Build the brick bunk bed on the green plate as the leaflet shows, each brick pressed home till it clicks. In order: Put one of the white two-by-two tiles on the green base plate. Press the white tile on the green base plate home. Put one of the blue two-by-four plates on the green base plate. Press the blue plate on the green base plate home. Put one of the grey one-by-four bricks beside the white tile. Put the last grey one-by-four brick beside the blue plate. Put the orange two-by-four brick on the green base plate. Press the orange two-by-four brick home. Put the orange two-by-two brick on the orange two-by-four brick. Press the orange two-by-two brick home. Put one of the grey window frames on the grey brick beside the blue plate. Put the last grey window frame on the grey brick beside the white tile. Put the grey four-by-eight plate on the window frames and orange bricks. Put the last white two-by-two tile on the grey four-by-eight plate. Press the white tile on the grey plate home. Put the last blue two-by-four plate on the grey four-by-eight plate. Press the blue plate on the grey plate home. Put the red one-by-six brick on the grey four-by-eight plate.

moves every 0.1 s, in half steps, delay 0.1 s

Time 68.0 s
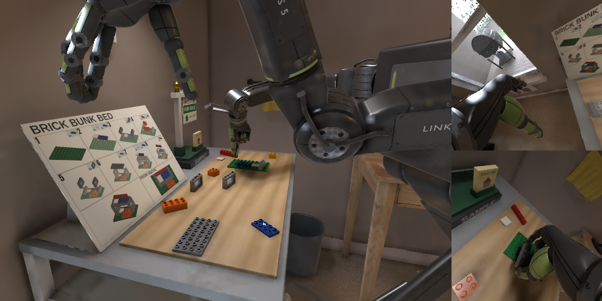C515 R507567492500600499523500597039t516510624i515582625m506545563r490543556l478542551e567502501 L473504326501600500599499511096t515512623i521394624m504394625r487393622l472396602e535516342

R498540521503510499500e488504497
R502524501e491500496
hold
hold
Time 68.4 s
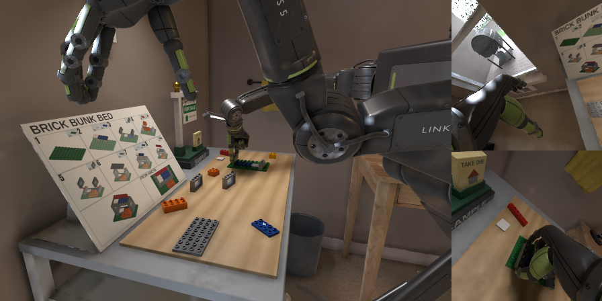C515 R506575498501600501531499595039t516510624i515582625m506545563r490543556l478542551e565503501 L473504326501600500599499511096t515512623i521394624m504394625r487393622l472396602e535516342

hold
R501498498
R501502498
R503508499
R504510498
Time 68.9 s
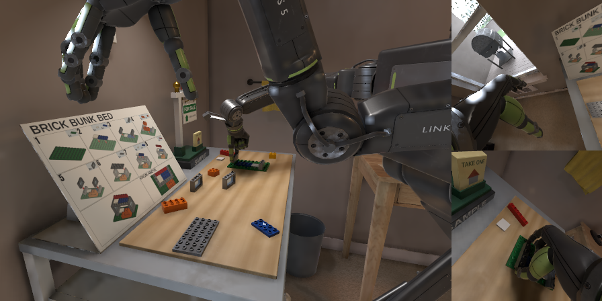C515 R506575498500600501531499595039t516510624i515582625m506545563r490543556l478542551e565503500 L473504326501600500599499511096t515512623i521394624m504394625r487393622l472396602e535516342

R504508498
R502506497499498502500
R502504497
R503502499500500500500
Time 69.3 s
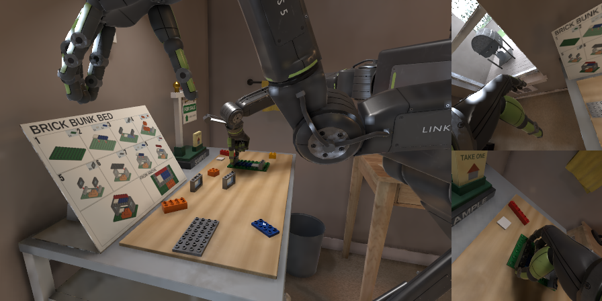C515 R507577498500600500530500595039t516510624i515582625m506545563r490543556l478542551e565504500 L473504326501600500599499511096t515512623i521394624m504394625r487393622l472396602e535516342

hold
R501498498
R503498495
hold
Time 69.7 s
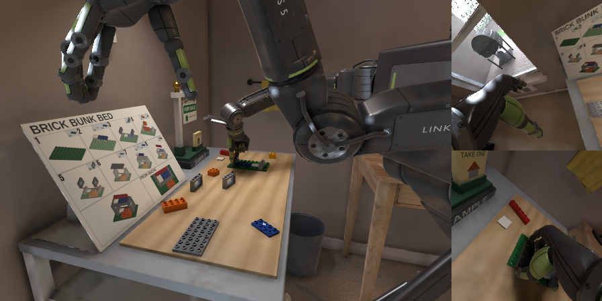C515 R507578498500600500530500595039t516510624i515582625m506545563r490543556l478542551e565504500 L473504326501600500599499511096t515512623i521394624m504394625r487393622l472396602e535516342

R503498499
hold
R503500499
R503502499
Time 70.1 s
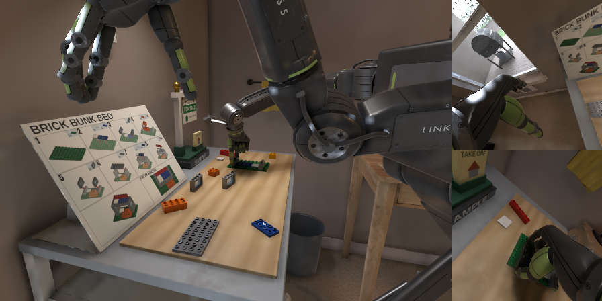C515 R507578497500600500530500595039t516509624i515582625m506545563r490543556l478542551e565504500 L473504326501600500599499511096t515512623i521394624m504394625r487393622l472396602e535516342

R503506499
R504510498
R504514498
R504516498
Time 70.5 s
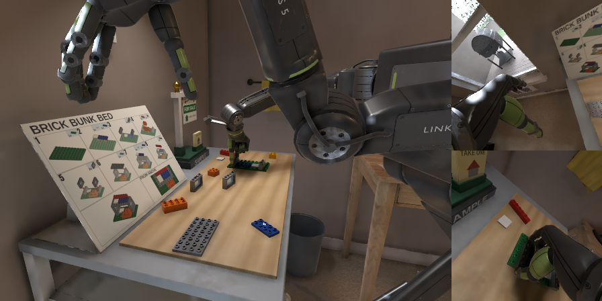C515 R507579497500600500530500595039t516509624i515582625m506545563r490543556l478542551e565504500 L473504326501600500599499511096t515512623i521394624m504394625r487393622l472396602e535516342

R505518496
R507522497
R507526497
R508530496
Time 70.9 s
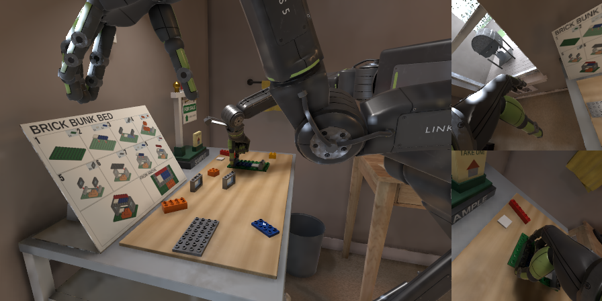C515 R507579497499600502530499595039t516509624i515581625m506545563r490543556l478542551e565504500 L473504326501600500599499511096t515512623i521394624m504394625r487393622l472396602e535516342

R500500500498500499500
R502498501
hold
hold
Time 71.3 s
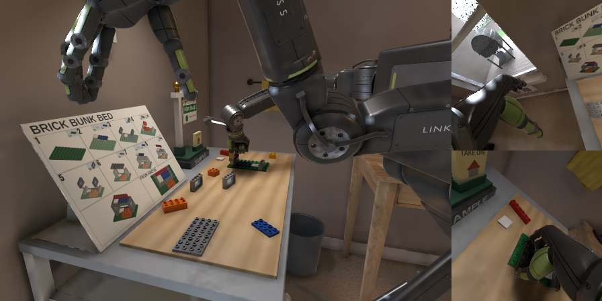C515 R507579498500600501530499595039t516509624i515581625m506545563r490543556l478542551e565505500 L472504326501600500599499511096t515512623i521394624m504394625r487393622l472396602e535516342

hold
hold
R502498497498500499500t501522498i502478497
R502496497t500507500i500493500
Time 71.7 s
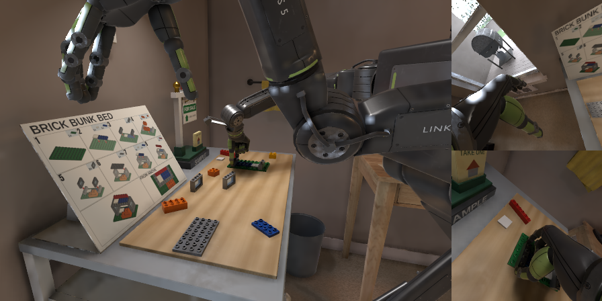C515 R507579498500600501530499595039t516510624i515582625m506545563r490543556l478542551e565504500 L473504326501600500599499511096t515512623i521394624m504394625r487393622l472396602e535516342

Rt500499500i500501500
R502492497500498500500t500497500i500503500
R498470492500494500500t500495500i500505500m500500501
R493446481500488500500t499488500i500513500m500499505r500499502l500499501
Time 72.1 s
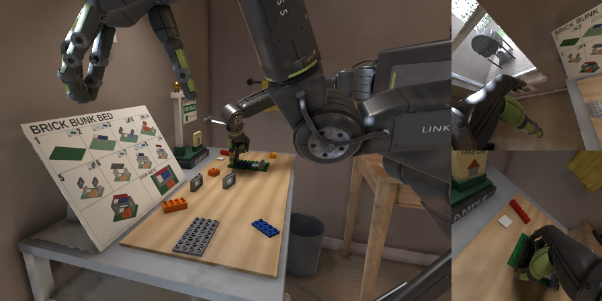C515 R507578497501600500529500596043t516507624i515585625m506545563r490543556l478542551e565504500 L473504326501600500599499511096t515512623i521394624m504394625r487393622l472396602e535516342

R481442453500466500500t499491500i500511500m500500506r500498506l501498505
R466452425500444500500t499495500i500506500m500500506r500498504l500498504
R458468407500434500500t500501500m500500506r500498506
R455482405500432500500i500499500m500499505r500499505l501498503e467492485
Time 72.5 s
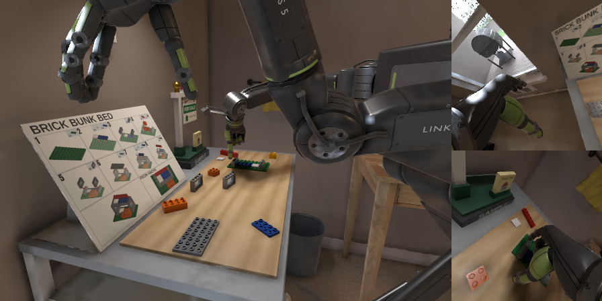C515 R501567486501600500500500600058t515497624i515596625m506544569r490541560l478540555e564502500 L473504326501600500599499511096t515512623i521394624m504394625r487393622l472396602e535516342

R455492405500430500500l501499503e467492481
R457496406502432501500m500500502e467494481
R458498407502432501500r500500501l500500501e469496482
R457496406499432502500r500500501l500500501e468494479
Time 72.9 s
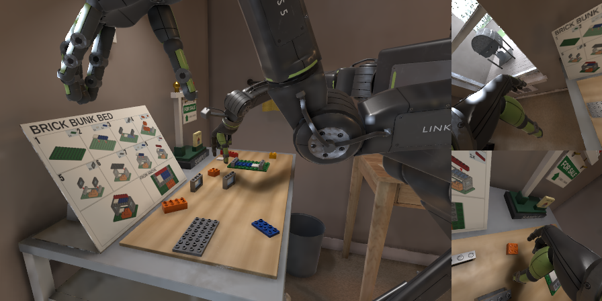C515 R491567465501600501450500586055t515499624i515595625m506544574r490540565l479538558e557501496 L473504326501600500599499511096t515512623i521394624m504394625r487393622l472396602e535516342

R458496407499432502500
R458496407499432502500l500501501
R458496407499432502500
R457496409499434502500
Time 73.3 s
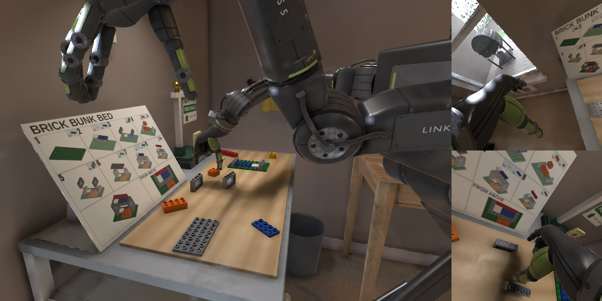C515 R481566445501600501413500550055t515499624i515595625m506544574r490540566l479539559e550500491 L473504326501600500599499511096t515512623i521394624m504394625r487393622l472396602e535516342

R457496409499432502500
R457496406499432502500e465494467
R457498406499432502500e458494458
R456500408499434502500e460500456
